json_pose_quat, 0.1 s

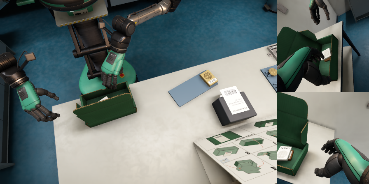R 554 -170 974, 14 39 -91, 99 -5 13, 63, tips 15 8 124, 21 86 125, 4 85 126, -13 86 121, -28 89 109. L 494 82 969, 11 8 -99, -58 82 0, 62, tips 15 -8 125, 21 -85 126, 4 -85 125, -13 -86 121, -27 -87 109. Base. Camera 844 94 1565, -39 10 -92, 29 96 -2
{"right": {"position": [0.554, -0.170, 0.974], "rotation": [0.093, -0.699, -0.682, -0.194], "gripper": 0.063, "thumb": [0.015, 0.008, 0.124], "index": [0.021, 0.086, 0.125], "middle": [0.004, 0.085, 0.126], "ring": [-0.013, 0.086, 0.121], "little": [-0.028, 0.089, 0.109]}, "left": {"position": [0.494, 0.082, 0.969], "rotation": [0.064, -0.301, 0.951, 0.020], "gripper": 0.062, "thumb": [0.015, -0.008, 0.125], "index": [0.021, -0.085, 0.126], "middle": [0.004, -0.085, 0.125], "ring": [-0.013, -0.086, 0.121], "little": [-0.027, -0.087, 0.109]}, "base": [0.000, 0.000, 0.000]}

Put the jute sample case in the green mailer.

{"right": {"thumb": [0.015, 0.008, 0.125], "middle": [0.004, 0.086, 0.126], "little": [-0.028, 0.088, 0.109]}, "left": {"position": [0.486, 0.133, 0.970], "rotation": [0.058, -0.351, 0.934, 0.023], "gripper": 0.063, "thumb": [0.015, -0.007, 0.124], "index": [0.021, -0.086, 0.125]}}
